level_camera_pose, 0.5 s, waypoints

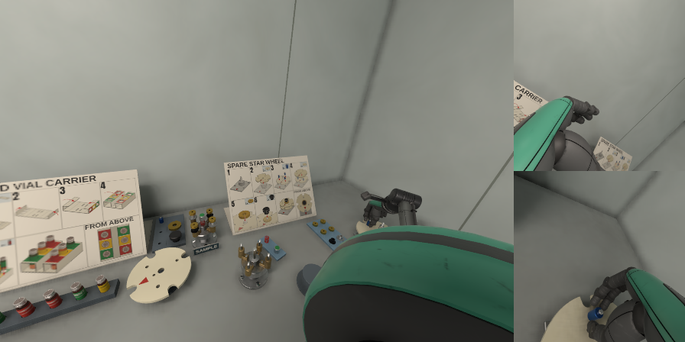R 505 474 575, 1 100 4, 29 -4 96, 20, tips 14 30 124, 24 64 125, 5 66 125, -10 42 57, -22 41 51. L -382 95 128, 85 -1 52, 52 19 -83, 96, tips 15 12 123, 21 -106 124, 4 -106 125, -13 -107 122, -28 -104 102. Base. Head -46 22. Camera 1387, 2 41 91, 100 -5 0
R626619394501600504529496596020t500500500i500500500m500500500r500500500l500500500 L404524282585499552552519417096t500500500i500500500m500500500r500500500l500500500 B500500500 E500500

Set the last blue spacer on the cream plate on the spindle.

R615598393507598518522481596042t501488501i500511501m501510501r500499507l500499506
